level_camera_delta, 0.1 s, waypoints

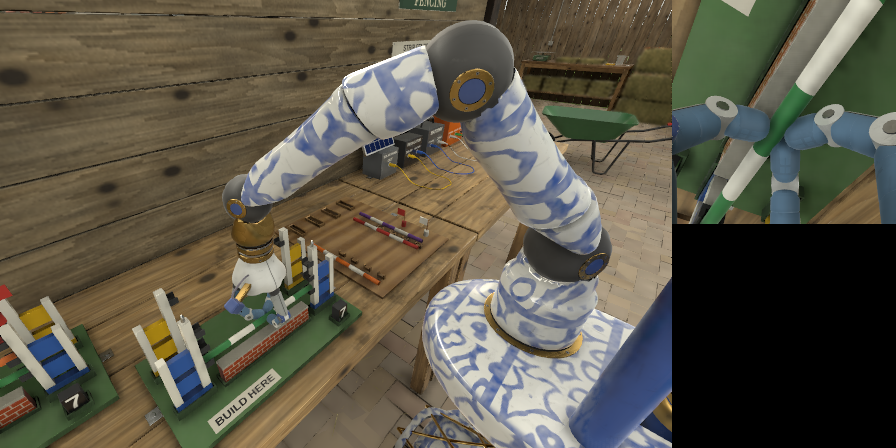R -135 473 427, -1 100 -1, -74 0 67, 8, tips 0 -18 133, 7 5 132, -7 5 132. Base. Camera 1407, 0 53 85, 100 0 0

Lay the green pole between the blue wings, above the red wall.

R500500500500500500507t500498500i508504499m492504499 B500500500
